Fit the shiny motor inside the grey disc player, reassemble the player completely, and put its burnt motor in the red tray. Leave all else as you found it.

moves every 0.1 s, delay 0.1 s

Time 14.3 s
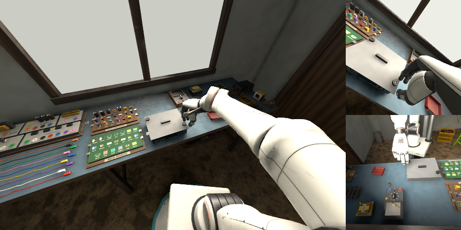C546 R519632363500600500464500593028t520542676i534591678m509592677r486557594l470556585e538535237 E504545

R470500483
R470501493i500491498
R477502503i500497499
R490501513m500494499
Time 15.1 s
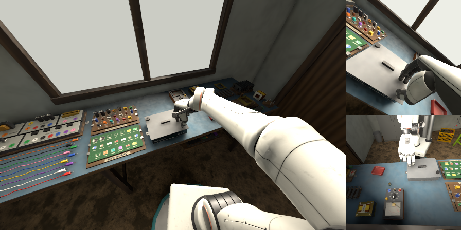C546 R510632365500600499464501593030t526539677i534591678m509591678r486557594l470556585e540534240 E504545

R524500496t491508498
R511500485t497505499
R499500480t500501500
R483500481
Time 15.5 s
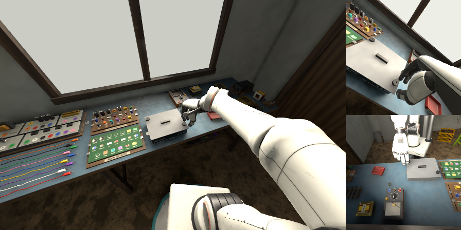C546 R519632363500600500464500593028t520542676i534591678m509592678r486557594l470556585e538535236 E504545

R470501484
R470501493i499492499
R477501503
R489501513i500499500m500494499
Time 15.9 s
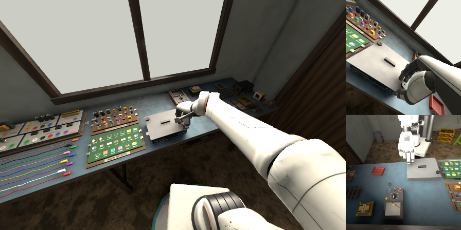C546 R510632358501600501465500594031t521542677i534592678m509596679r486557594l470556585e542536232 E504545

R501500519i500501500m500498500
R517499519m500500501
R530499514m500501500
R531499505
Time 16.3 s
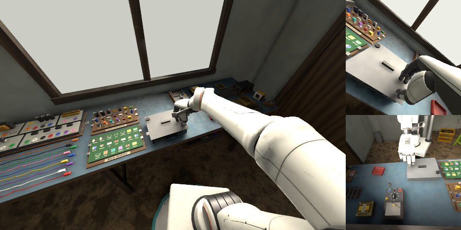C546 R510632365500600499464501593031t527539677i534591678m509591678r486557594l470556585e540534240 E504545

R525500496t490508498
R511500486
R499500480t500501500
R483500480
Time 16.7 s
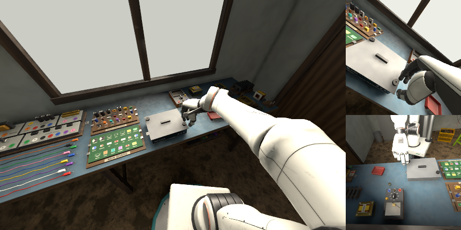C546 R519632363500600500464500593028t520542676i533592678m509592678r486557594l470556585e538535237 E504545

R471500483t502499500
R477501488i500491498
Ri500496499
Ri500499500m500490497
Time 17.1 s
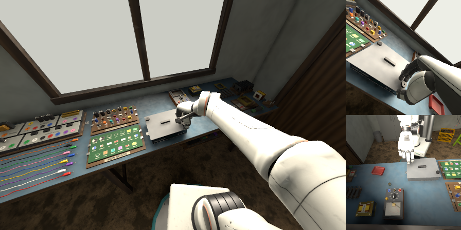C546 R511631358501600501465499594033t521542676i534592678m509600680r486557594l470556585e542536230 E504545

Rm500489497
Rm500487497
Ri500501500m499486496
R498501499m499485495
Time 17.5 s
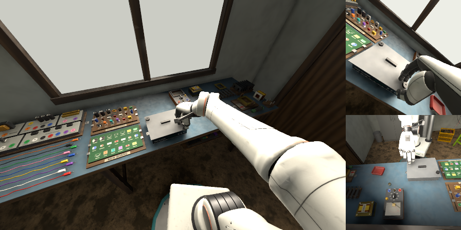C546 R511632357501600501464499593032t521541676i534591678m510599680r486557594l470556585e542536230 E504545

R491501503m499484495
R488501509m499485495
R495500516m499490497
R506499519m500501500
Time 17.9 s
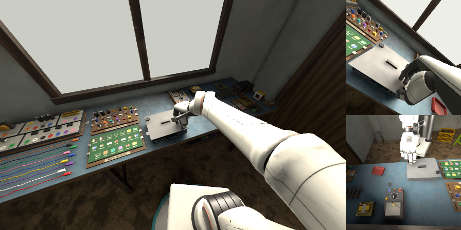C546 R508632359501600500464500593026t521541676i534592678m509584675r486557594l470556585e542535234 E504545

R522499518m500508502
R531500512m501509503
R530500502t492503499
R521500493t491509499m500503501
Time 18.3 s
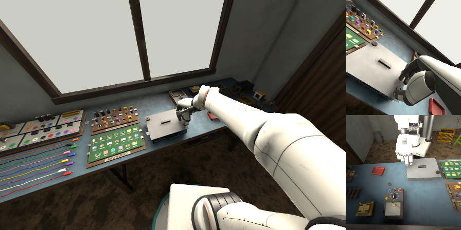C546 R515632366500600499464501593035t528534678i534592678m509589677r486557594l470556585e539534241 E504545

R507500483t498503500
R494499480t501501500
R479499481t502499500
R470501486i500494499
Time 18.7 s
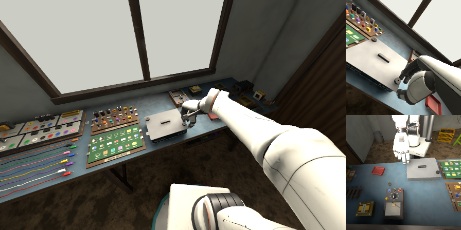C546 R518632361500600501465499593031t520542676i534597679m509592678r486557594l470556585e539535233 E504545

R472501497i499492499
R480502506m501493499
R493500516i500499500m500494499
R506499519i500501500m500499500
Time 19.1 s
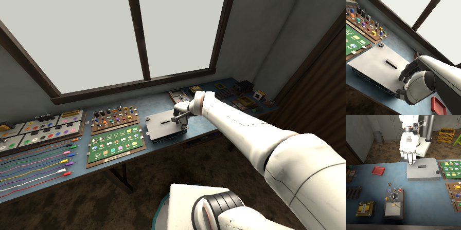C546 R508632360501600500465500594029t521541676i533590678m509592678r486557594l470556585e542535234 E504545

R521499518
R530499511
R530499502t492504499
R521499493t491509499
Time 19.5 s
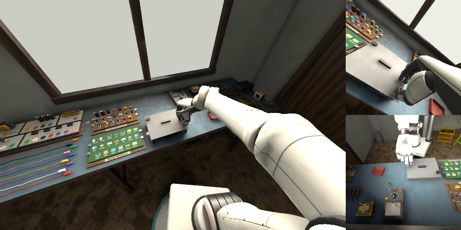C546 R514632366500600499464501593036t528534678i533591678m509591678r486557594l470556585e539534240 E504545

R508500483t498504499
R495500480t501500500
R479500482
R469501486i500494499
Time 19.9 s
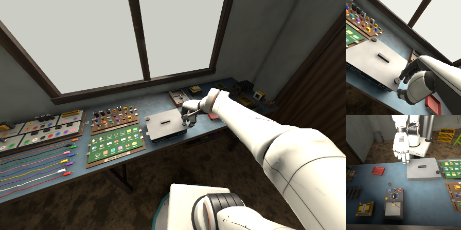C546 R519632361500600501465499594030t520543676i534597679m509591678r486557594l470556585e538535233 E504545

R472501496i500492498
R480502506i500498499m501493498
R492500516m500495498
R506500519i500501501m500499500
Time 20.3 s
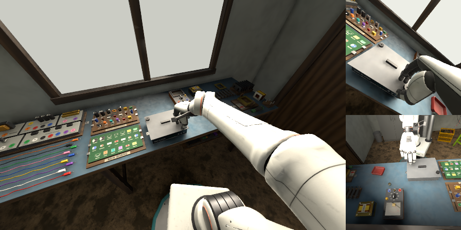C546 R508632360501600500465500594028t521541676i534590677m509592678r486557594l470556585e542535234 E504545

R522499518
R531499512
R530499502t491503499m500501500
R521500493t491509499
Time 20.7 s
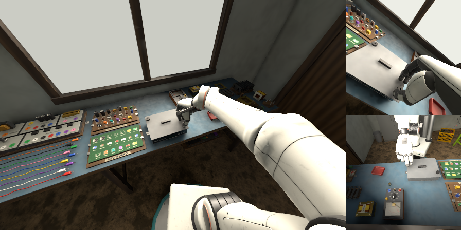C546 R515632366500600499465501593036t528534678i534591678m509591678r486557594l470556585e539534240 E504545

R507500483t498504500
R494500480t500501500
R479500482t501499500
R469501486
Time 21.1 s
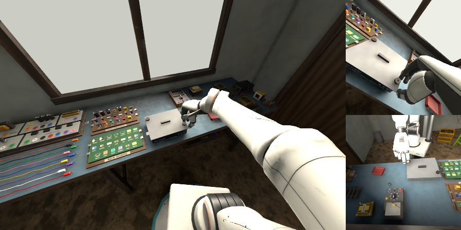C546 R518632361500600501465499594031t520543677i534597679m509592678r486557594l470556585e539535233 E504545

R472501496t501499500i499492498
R481501506i500498499m500493498
R493500516
R506500519i500501500m500499500
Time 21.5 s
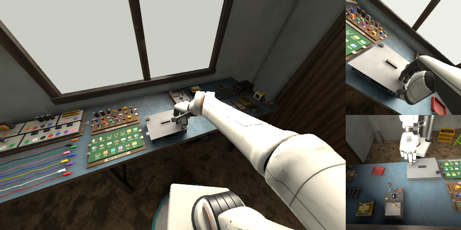C546 R508632359501600500465500594029t521541677i533590678m509592678r486557594l470556585e542535234 E504545

R522499518
R530499512
R529499502t496506499
R519500492t498509498
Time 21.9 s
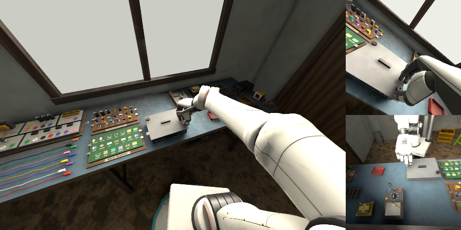C546 R515632366500600499464501593035t523535678i533591678m509591678r486557594l470556585e539534240 E504545

R507500483t500502499
R495499480
R479499481
R472501484t500499501
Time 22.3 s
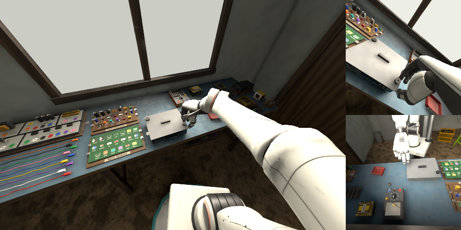C546 R518632361500600501464499593031t521542676i534597679m509591678r486557594l470556585e539535233 E504545

R482501491i499492499
R494502495i500498500m500492498
Rm500491497
R501501498i500501500m500490497
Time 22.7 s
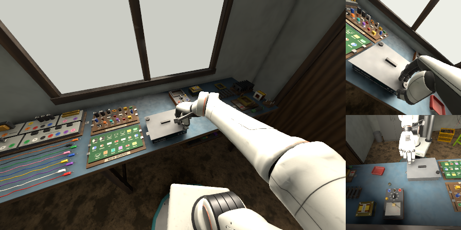C546 R511631357501600501464499593032t521541677i533590678m509598680r486557594l470556585e542536230 E504545

R499501499m499488497
R492501504m499488497
R488501510m499488497
R495501516m499492497
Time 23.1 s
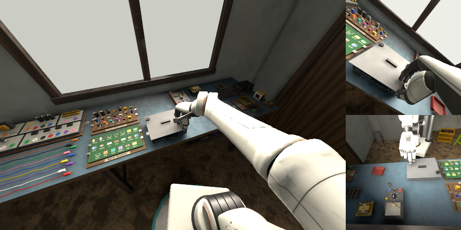C546 R509632358500600500464500593029t521541677i533591678m509592678r486557594l470556585e542536232 E504545

R506500519m500502500
R522499518m500506502
R531499512
R529499502t496506498m500503501
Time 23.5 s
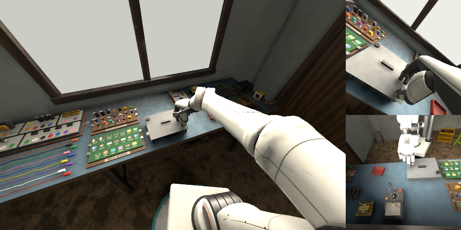C546 R511632365500600499464501593033t525536678i533591678m509588677r486557594l470556585e540534240 E504545

R519500492t498508498
R507500483t500502499m500501500
R495500480
R479500482
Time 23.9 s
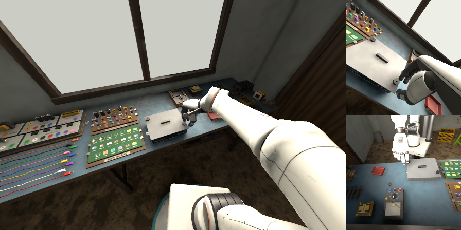C546 R519632363500600500464500593028t521542676i533591678m509591678r486557594l470556585e538535236 E504545

R470501486t500499501
R472501497i499492499
R481501507m500493498
R494500516i501500500m500496499
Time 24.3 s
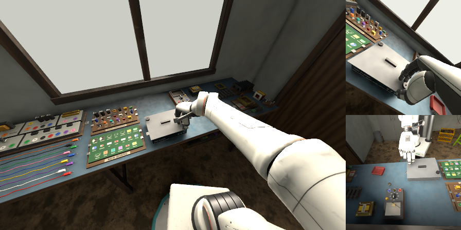C546 R509632358501600501465500594031t521541677i533591678m509595679r486557594l470556585e542536232 E504545

R506500519i500501500m500499500
R521499518i500501500
R530499511
R526499501t494505499
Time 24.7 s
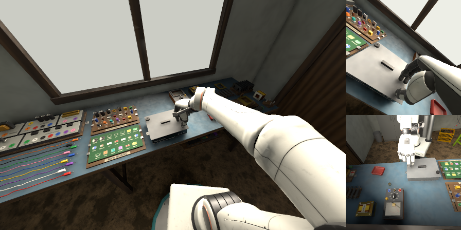C546 R511632365500600499464501593033t527537678i533591678m509591678r486557594l470556585e540534240 E504545

R513500493t497508498
R498500489t500503499
R489499491t500501500
R489499495t501499500
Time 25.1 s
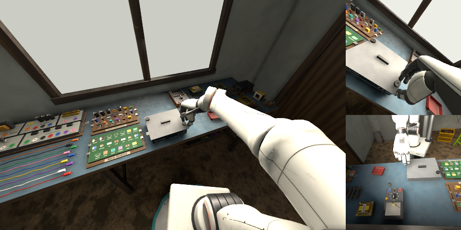C546 R517632364500600500464500593028t521542676i533591678m509591678r486557594l470556585e539535237 E504545

R493499497
hold
hold
Rt500501500i500498500m500499500
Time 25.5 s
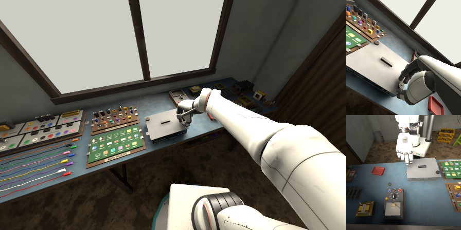C546 R513632362501600500464500593029t521541676i533591678m509591678r486557594l470556585e540535236 E504545

Rt500505500i500495500m500495500
Ri500494500
Rt500504500i500494500m500495500
Rt500499500i500494500m500495500
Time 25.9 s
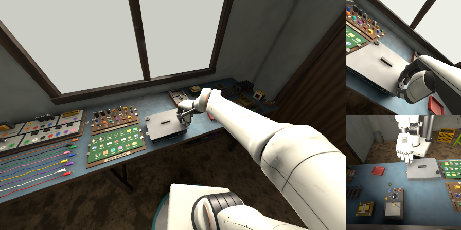C546 R513632362500600500464500593020t522545677i533586678m509587678r486557594l470556585e540535236 E504545

Ri500494500m500495500
Rt500502499i500499499m500499499
Rt501509498i499498498m500499498r500500498l500500498
Rt501513497i499497498m500497498r500500496l501500496
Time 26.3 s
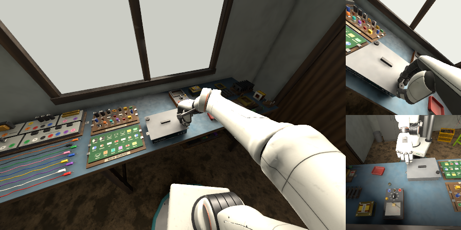C546 R513632362500600500464500593018t521544676i534583678m509584678r486557594l470556585e540535236 E504545

Rt501514496i499495498m500495498r500500496l501501496
Rt501512497i499494498r500500496l501501496
Rr500500496l501501496
Rr500501496
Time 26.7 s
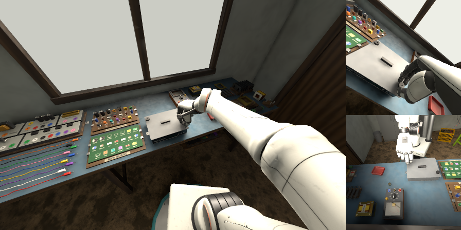C546 R513632362500600500464500593016t522547676i534583678m509585678r486557588l470557579e540535236 E504545

Rr500501496l500501497
Rr500501496l500501497
hold
R500497500r500501497l500501497
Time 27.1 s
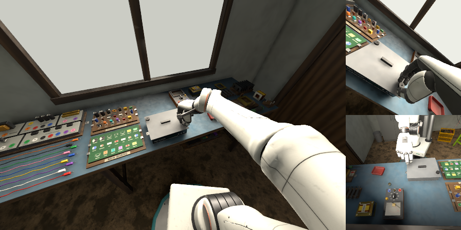C546 R513632362500600500464500593016t522547676i534583678m509585678r486558583l469558575e540535236 E504545

R500494500
R501490500r499502498l500501498
R501486500
R504486505
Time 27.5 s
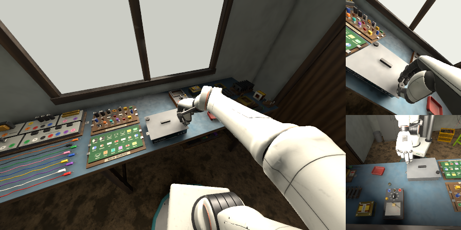C546 R514629362500600500464500593016t522547676i534583678m509585678r486559581l469559573e540535235 E504545

R509489512r500502499
R514494518
R517496522
R520497525
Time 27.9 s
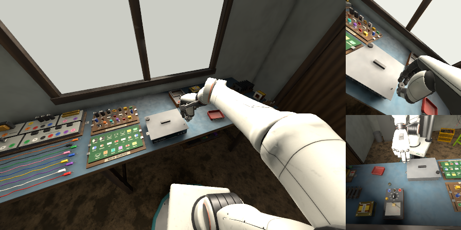C546 R518624368500600500464500593016t522547676i534583678m509585678r486561580l469559572e539534238 E504545

R522498528
R523499531
R525499534
R528500536
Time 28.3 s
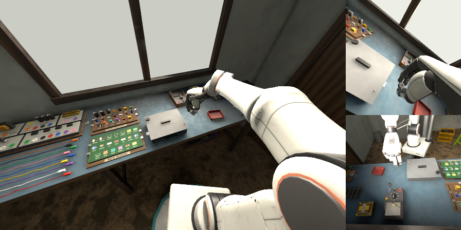C546 R527624381500600499464501593016t522547676i534583678m509585678r486561580l469559572e538532251 E504545

R530500538
R530501540
R530502540
R529510537
